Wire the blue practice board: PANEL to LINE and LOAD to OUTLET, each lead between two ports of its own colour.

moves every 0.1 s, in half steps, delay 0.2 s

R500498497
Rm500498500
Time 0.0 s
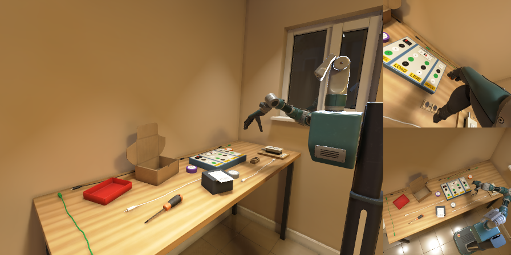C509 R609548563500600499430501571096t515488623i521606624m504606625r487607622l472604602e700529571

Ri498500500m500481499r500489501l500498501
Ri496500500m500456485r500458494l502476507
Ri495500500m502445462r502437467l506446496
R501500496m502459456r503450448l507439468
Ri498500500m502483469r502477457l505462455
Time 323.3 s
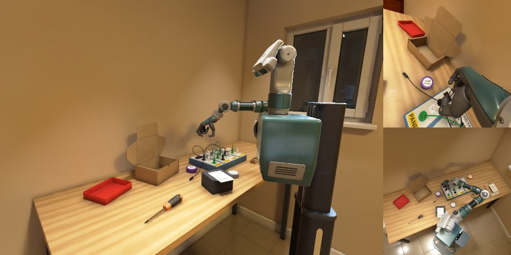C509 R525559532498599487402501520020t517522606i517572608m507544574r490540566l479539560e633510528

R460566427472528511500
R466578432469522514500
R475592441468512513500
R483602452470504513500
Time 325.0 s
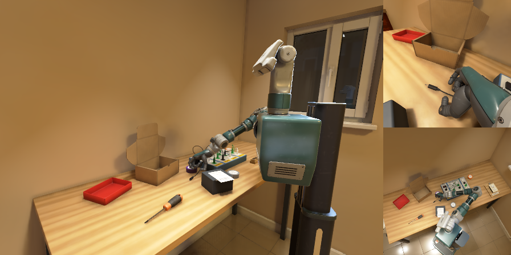C509 R512601505479586453410501543020t517522606i517572608m507544574r490540566l479539560e616523538

R480532453498504503500
R486530465
R494528478t500502500i500497500
R497522490t501505500i501495500
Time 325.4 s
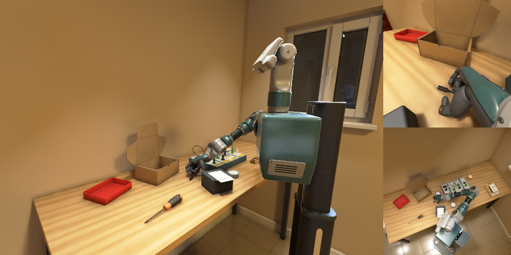C509 R508607497477585453411501545020t517522606i517572608m507544574r490540566l479539560e609528540

R500516497
R501508498i501495500
Ri500496500
Rt500501500i499500500
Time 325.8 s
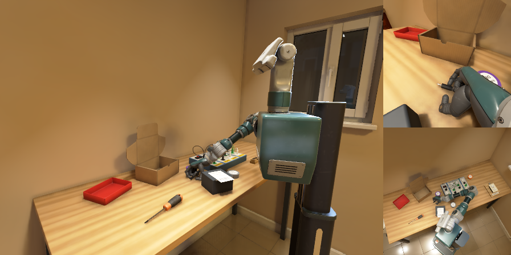C509 R507611495477585453411501545014t518526606i518567608m507544574r490540566l479539560e606532541

Rt500502500
Rt499501500i500497499
Rt500508497i502490496m500500498r500500498l500500498
Rt501515494i503484493m500500497r500500497
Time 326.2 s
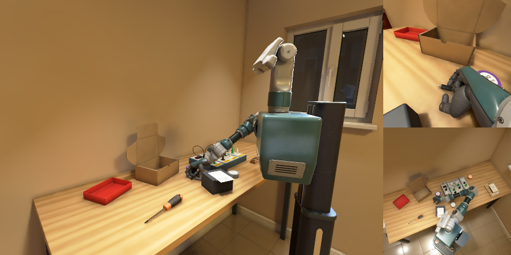C509 R507611495477585453411501545011t518528606i517566607m507544574r490540566l479539560e606532541

R501498498t501517493i503484492m500500497r500500497l501500497
R500490497t501512495i502489496m500500497r500500497
R501476496t501510495i501490496m500500497r500500497l501501497
R501460496t500505497i499494498m500500497r500500497
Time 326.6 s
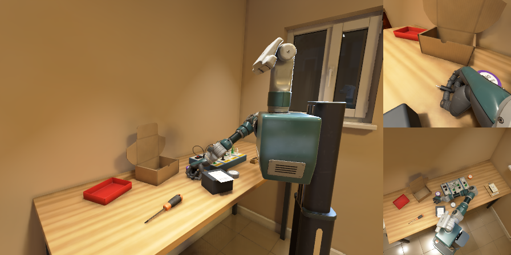C509 R507611495477585453411501545001t518535605i520558605m507544571r490540563l479539557e606532541

R502460497t500503498i499496498m500500497r500500497l500500498
R501476498m500500497r500500497l500500498
Rt500505498i501493498m500500497l500500498
Rt500507497i501492497m500500497r500501498l500501498
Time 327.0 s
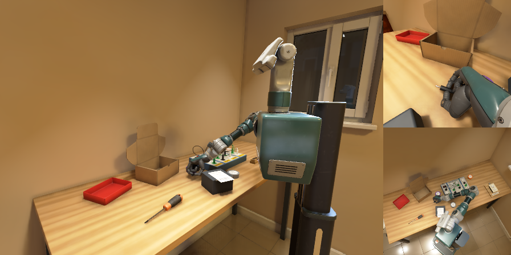C509 R507605495477585453411501545001t518535605i519558606m507544567r490540560l479540554e608529540

hold
R502494497
R504472501m500501499r499501499l500501499
R507446508500498500500
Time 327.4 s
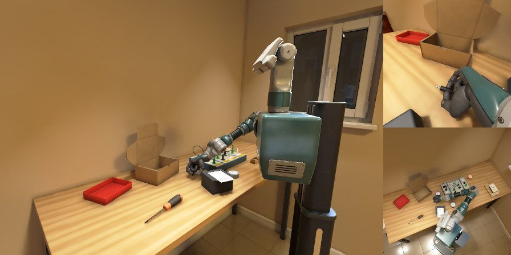C509 R507604495477585453411501545001t518535605i519557607m507544563r491541557l479541552e608529540

R515426514501490498500
R522416517501482498500i502492496r500501499
R532414521503476500500t500509496i502491495
R539418522507472498500r500502499e555446474
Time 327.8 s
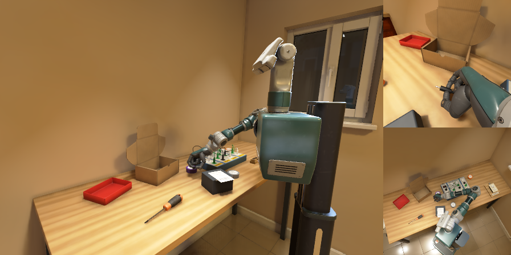C509 R509593497479585452409501541001t518535606i519557607m507545563r490542557l478542551e613524539

R546420522511470496500t500511495i501489494e553456470
R556418522515468496500t501513493i502488493e560460463
R569418522518468496500t501515492i503486492e568466456
R576420522522468497500t502516491i504484490e574474451
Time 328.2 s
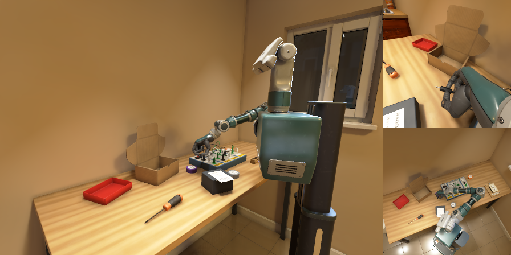C509 R517577503490588454403501524001t517535606i519557607m507545563r490543556l478542551e624514534

R581424526527470498500t502517490i504483489e572486447
R584430528527472498500e571490443
R584434531528474499500e567498441
R586438535528474499500
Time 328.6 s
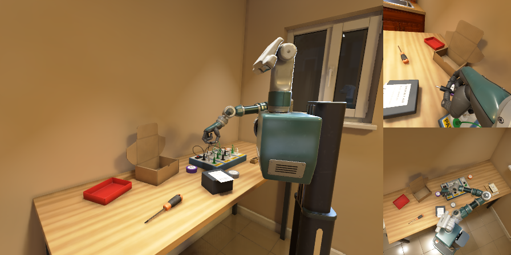C509 R533561509498595469400499503000t517535606i519556607m507545563r490543556l478542551e638508524

R586442542527474500500
R585444547529474502500
R583450553528474503500
R578456559529472504500
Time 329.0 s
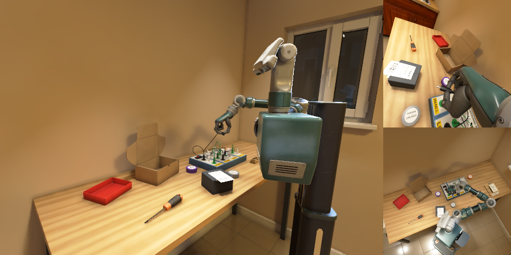C509 R550549518501599487401499485000t517535606i519556607m507545563r490543556l478542551e651508512

R572464567528472506500
R562472574528474506500
R553480582527474508500
R541490588527474510500
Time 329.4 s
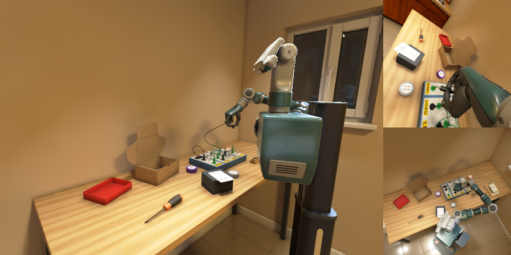C509 R566540531496600507406498467000t517535606i519556607m507545563r490543556l478542551e659514504

R533498592526474512500
R523506595526474512500
R515514599528474513500t501514493i503486491
R509522602526474515500t501512494i503488492
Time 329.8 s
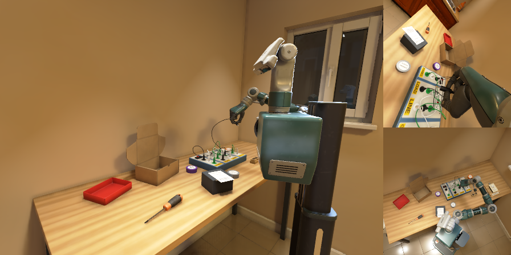C509 R574539550484596524413498450000t517535606i519556607m507545563r490543556l478542551e659521505

R503530602527478518500t500507497i502491495m500501499l500501499
R499538602526482519500
R495544599527486520500t500510496i502490494
R495552594528490523500t501512494i502488493m500499501l500499500
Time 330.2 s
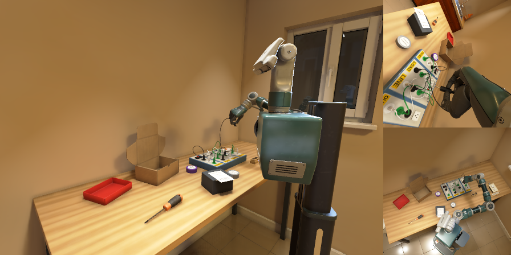C509 R575543572468588536423499436001t517535606i519556607m507545562r490543556l478542551e654527511

R493562585529494524500t501514492i502487491
R493570570531498526500t502516492i503485490
R495578554531500526500t502517490i503484488
R497592538529502524500
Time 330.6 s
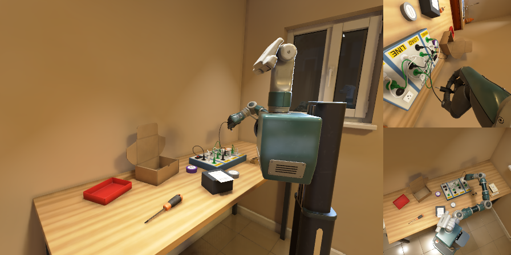C509 R573556593451571551427499431001t516535606i520556607m507545563r490544556l478542550e649537516

R498602523524500521500
R497602510516500515500
R497590500e489546492
R498574496503500502500t503516491i503484489e491528496
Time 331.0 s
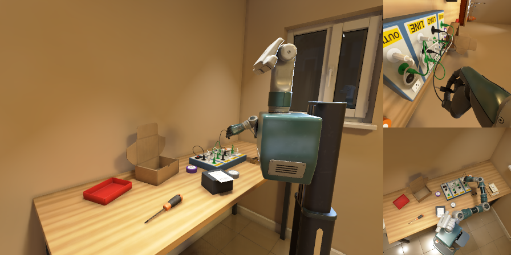C509 R572575599442553561427499432000t516535606i519556607m507545563r490544556l478542550e648551513

R498554496t503515492i503485490
R500528497t502510495i502489493m500501499l501501500
Rt501507497i502492495
hold
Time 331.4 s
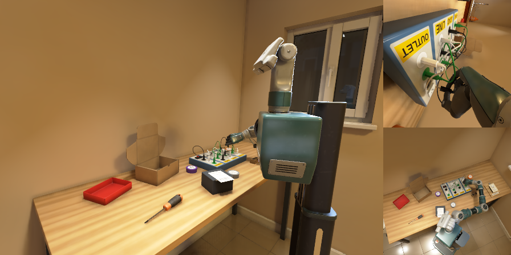C509 R572586599441552562427499432001t516535606i519556607m507545563r490544556l478542550e647555512

hold
hold
hold
hold
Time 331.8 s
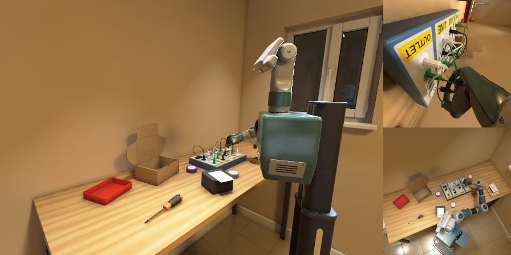C509 R572586599441552562427499432002t516534606i520556607m507546562r490544556l478542550e647555512

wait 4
R497504498497500508500
R494508498492500514500
R493512500490500517500
R493512500491498516500
R497514498494500511500
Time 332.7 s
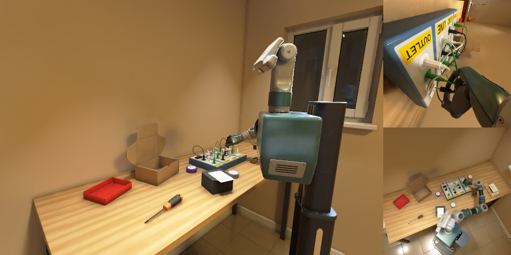C509 R571587599439551561427494432002t516534606i520556607m507546562r490544556l478542550e646557512

R498512496496500505500e485520504
R500510497499500502500e486520502
R498510499e485518504
R501508498
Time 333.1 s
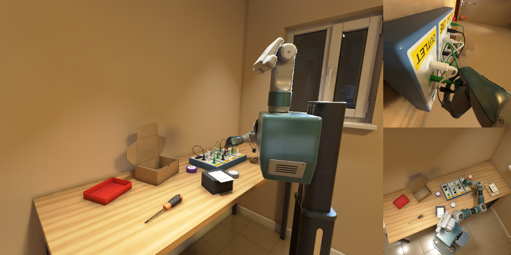C509 R571589599435548558428485432002t516534606i520556607m507546562r490544556l478542550e644561512

R502504497
R504504495
R504504495
Rt502509496i500491495m500499501l500499501
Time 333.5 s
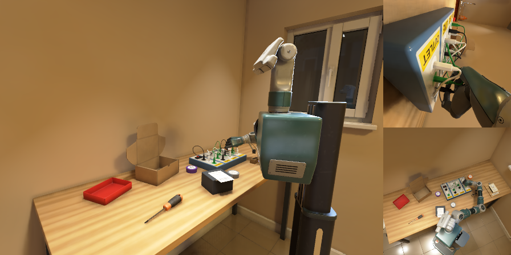C509 R571591599434548558428485432002t516534606i520556607m507546562r490544556l478542550e642564512

R502502497t502511495i501490494
Rt503513494i502488492
Rt503514493i503486491
Rt503516491i502485489
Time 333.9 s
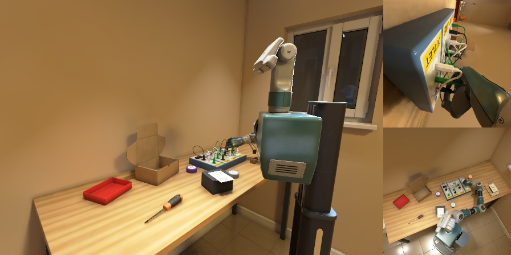C509 R571591599434548558428485432001t516534606i519556607m507545563r490544556l478542551e643564511

Rt504517490i504483488
hold
Rt503517490
hold
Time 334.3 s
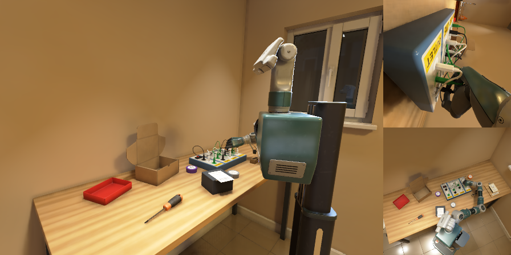C509 R572591599434548558428485432001t516535606i519556607m507545563r490544556l478541551e643564511

hold
hold
hold
R497502498498500499500
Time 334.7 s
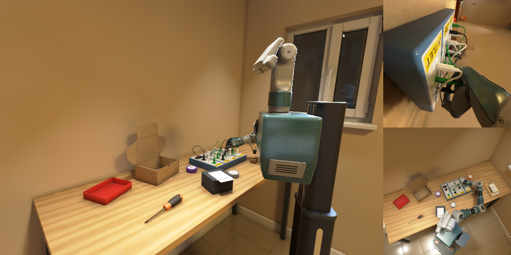C509 R572591599435548558428485432001t516535606i519556607m507545563r490544556l478541551e643564511

R497504498495500496500
R497506498494498495500
R498506499494498495500
hold
hold
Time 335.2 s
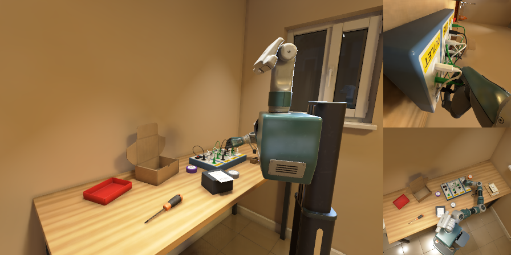C509 R571592599435551557428485432001t516535606i519556607m507545563r490544556l478541551e643563512

hold
hold
hold
hold
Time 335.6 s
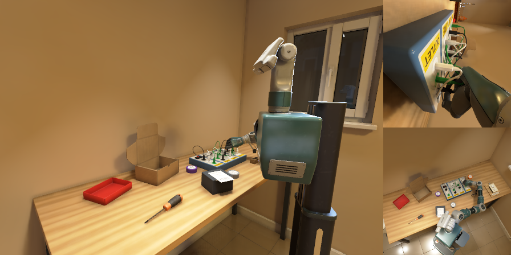C509 R571592599436553556428484432001t516535606i519556607m507545563r490544556l478541551e642562513

hold
R500502497498500496500
R501506496496500495500t505523485i505479483
R502512497496498495500t505525484i505477481
R504516498495498496500t506526483i506476481
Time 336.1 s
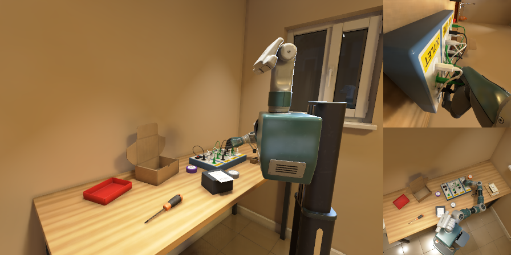C509 R571593599436554555428485432001t516535606i519556607m507545563r490544556l478541551e642562513

R504520498i506476480
R504522498497500498500
hold
Rt507525482i506476482
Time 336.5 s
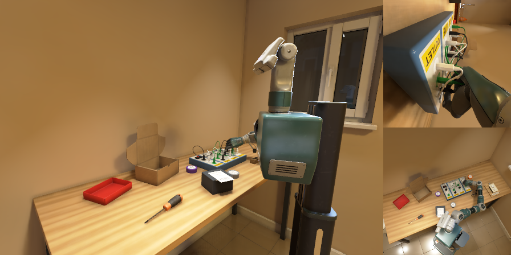C509 R572594599436555554429484431000t515536606i518557608m507545563r490544556l478541551e642561514

hold
hold
R501516498
hold
R501518498
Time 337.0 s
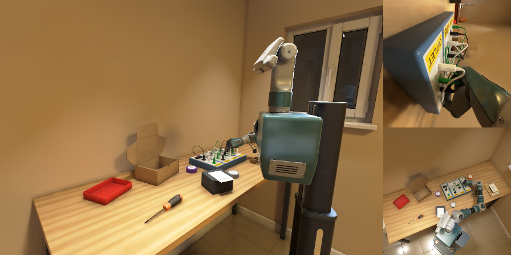C509 R572594599436556553429484431000t515536606i518557608m507545563r490544556l478541551e641561515

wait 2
R501508498
R501498498
R498492499
R498490499
hold
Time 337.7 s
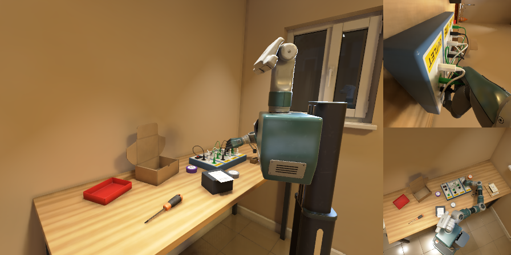C509 R572595599437557553429485432000t514536606i518557608m507545563r490544556l478541551e641561515

R500496497
hold
hold
Rt503514492i503486492
Rt500501500i500499500
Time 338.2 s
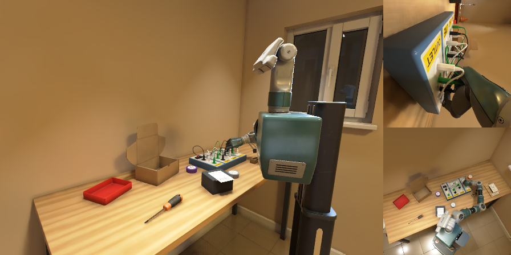C509 R572594599437557553429485432000t516536606i518557608m507545563r490544556l478541551e642561514

Rt500499500i500501500
Rt500498500i500502500
Rt500498499i500502499
Rt500497499i500502499
Rt501496500i500504499m500499504r500498503l501499503
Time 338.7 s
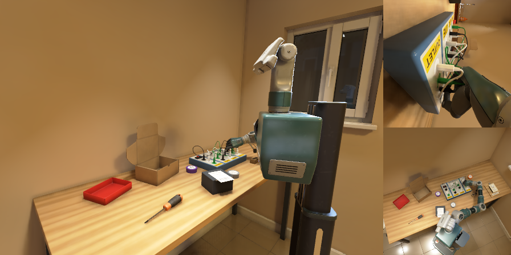C509 R572594599437557553429485432003t516534607i518559609m507545563r490544556l478541551e642561514

Rt501498500m500498507r500499503l500499503
R505486494t501496500i499505500m500498507r500498506l501497504
R516462485501500498500m500500506r500499503l501499505
R524432478502500497500m500501504
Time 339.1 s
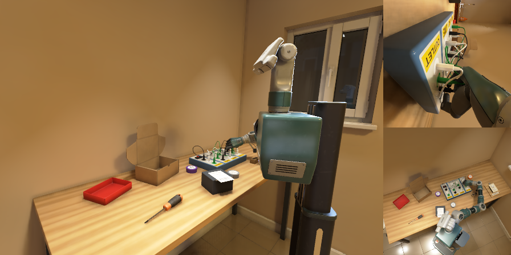C509 R572594599437557553429484432008t516531606i518563608m507543567r490542558l478541553e642561514

R526406475502500497500m499501503r500498503
R517388480502500497500r500499505l500500502
R508382489502500497500m500500501r500499503
R500390497504500495500r500500502
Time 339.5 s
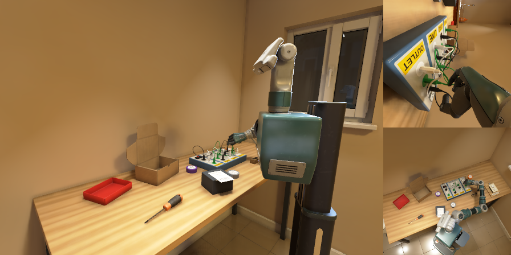C509 R576582596438557554428486432012t517528606i517566608m506543573r490541562l479539558e647557511

R495404504506500495500
R497428500509500492500e503460512
R504454491511500488500e510470500
R508478483510500490500
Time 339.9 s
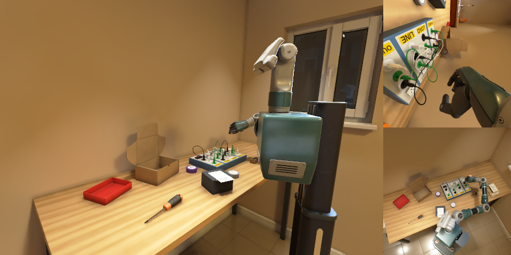C509 R577560595440558555428490431012t517528606i517566608m506543574r490540566l478539559e650549512

R506490489
R501498496
hold
hold
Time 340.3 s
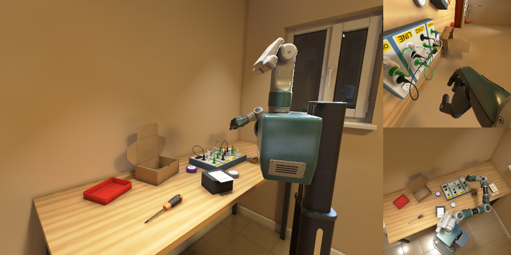C509 R579554593443558559428499431012t517528606i517566608m506543574r490540566l478539559e652545511

hold
hold
hold
hold
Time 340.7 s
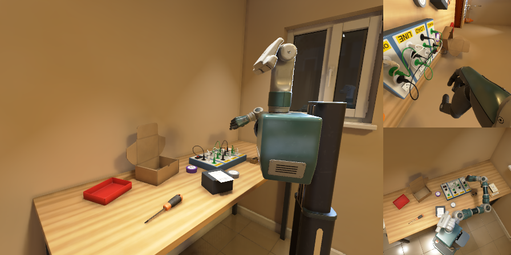C509 R579554593443558559428498431012t517528606i517566608m506543574r490540566l478539559e652545511

hold
hold
hold
hold
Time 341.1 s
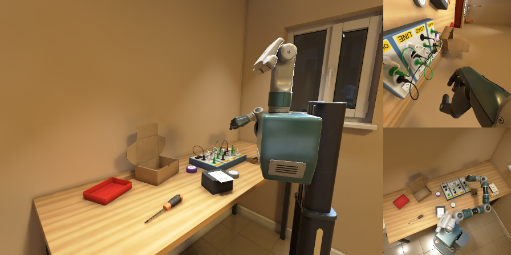C509 R579554593443558559428498431012t517528606i517566608m506543574r490540566l478539559e652545511

hold
hold
hold
hold
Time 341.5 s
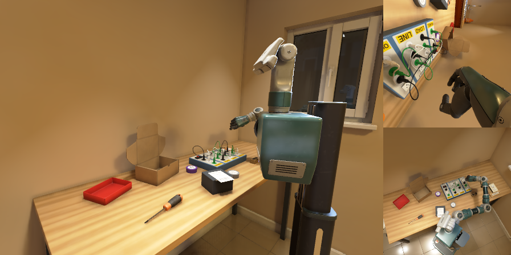C509 R579554593443558559428498431012t517528606i517566608m506543574r490540566l478539559e652545511

done
